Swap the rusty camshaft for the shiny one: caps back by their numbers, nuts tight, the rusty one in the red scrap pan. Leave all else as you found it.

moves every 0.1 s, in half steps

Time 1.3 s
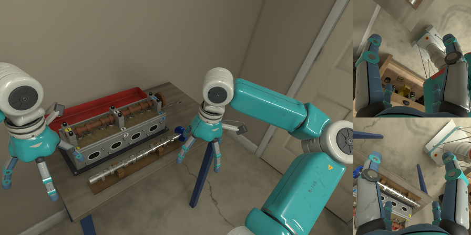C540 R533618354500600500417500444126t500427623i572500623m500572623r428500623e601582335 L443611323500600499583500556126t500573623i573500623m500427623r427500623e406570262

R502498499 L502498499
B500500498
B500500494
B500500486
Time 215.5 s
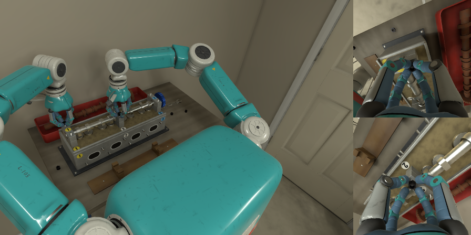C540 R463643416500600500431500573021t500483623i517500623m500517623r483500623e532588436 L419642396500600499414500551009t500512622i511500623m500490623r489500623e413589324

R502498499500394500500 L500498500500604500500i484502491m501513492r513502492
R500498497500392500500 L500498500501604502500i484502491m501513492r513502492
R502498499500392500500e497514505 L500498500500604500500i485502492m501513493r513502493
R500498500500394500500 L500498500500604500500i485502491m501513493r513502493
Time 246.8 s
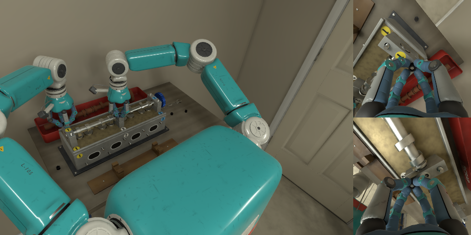C540 R463644416500600500560500580010t500488622i512500623m500511623r488500623e533583433 L419643396500600500422500437014t500513624i513500624m500486623r487500624e415585323

R502488499t500498500i502500500m500502500r498500500 L502498499500508500500t500494499i494500499m500506499r506500499
R504462499t500497499i503500499m500503499r497500499 L502498499500524500500t500499499i499500499m500506500r502500499
R514440507500496500500t500493500i508500499m500509499r492500499 L502498499500544500500t500494497i492500496m500507497r508500496
R544452536500474500500i508500500r492500500 L502498499500574500500t500484491i479500488m500519488r521500487
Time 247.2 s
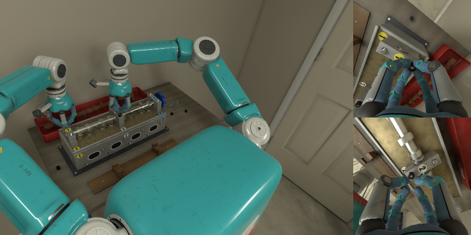C540 R465636417500600500557500582020t500483622i516500622m500516623r484500622e535580433 L419643396500600500409500459010t500512624i512500623m500489624r488500624e414586323

R576478567500452500500t500495501r494500501 L502500499500598500500t500476484i469500477m500529476r531500476
R595496582500442500500i503500501e596506557 L502498499500610500500t500475482i468500474m500532473r534500473
R597502582500442500500t500499501e601510550 L502498499500612500500r533500473
R596502581500442500500e599518544 L502498499500612500500t500476483r532500474
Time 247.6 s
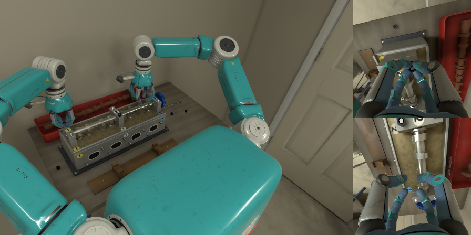C540 R485635435499600500519500598029t500479623i521500623m500521623r480500623e554581444 L419643396500600500407500537007t500510623i510500623m500490623r490500623e412590323

R596504581502442499500r499500500e598522537 L503498500498612501500
R595502582502442499500e596524528 L503498500498612501500i469500475
R595506582500442500500e594524520 L502498499500612500500
R592518579500442500500 L502498499500612500500
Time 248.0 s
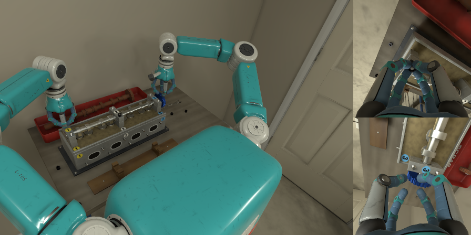C540 R505637453499600500476500597029t500479623i521500623m500522623r479500623e576586450 L419643396500600500464500593007t500510623i510500623m500490623r490500623e411593324

R587534573502446499500 L502498499500612500500
R577558565500452497500 L502498499500612500500
R567580559499458498500 L502498499500612500500
R564590556500460500500 L502498499498612501500
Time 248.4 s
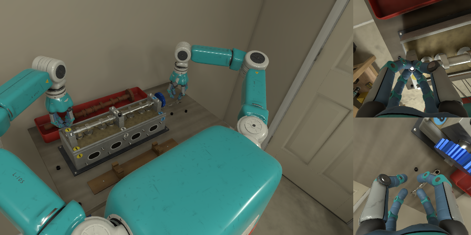C540 R521651467500600499445501583029t500479623i521500623m500522623r479500623e591594452 L419643396500600500545499589007t500510623i510500623m500490623r490500623e410596324

R563592554500462500500 L502498499498612501500
R561590553500462500500e538528499 L502498499498612501500
R559584550501464502500 L502498499500612500500
R545568537503472500500 L502498499500612500500
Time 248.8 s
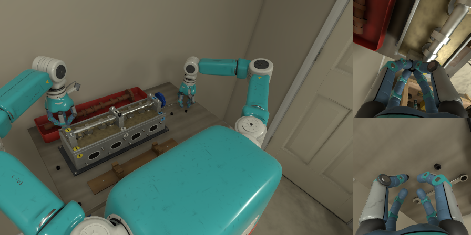C540 R534671478500600500425500566029t500479623i521500623m500522623r479500623e600601452 L419643396500600500596500528007t500510623i510500623m500490623r490500623e409599324

R530548522502482499500 L502498499498610501500e500504503
R513524510500492500500 L502498499498600501500
L502498499498586501500
L502498499500568500500
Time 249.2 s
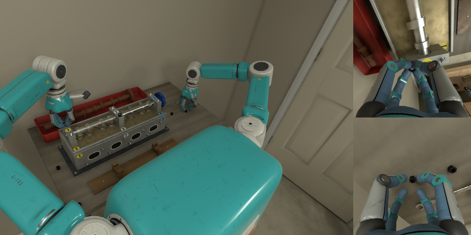C540 R536676480500600500421500561029t500479623i521500623m500522623r479500623e601604452 L419643396500600500592500460007t500510623i510500623m500490623r490500623e409600325

L502498499500554500500
L502498499500548500500
L502498499500544500500
L502498499500534500500
